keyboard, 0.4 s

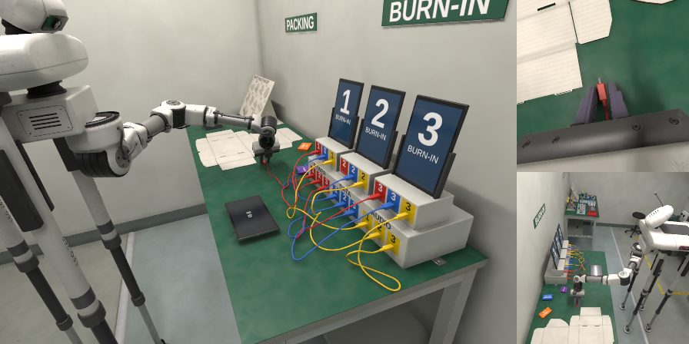R -24 531 1172, -14 87 48, 96 0 27, 21. Base. Camera 546, -4 45 89, 100 10 0

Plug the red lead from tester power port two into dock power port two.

> x21
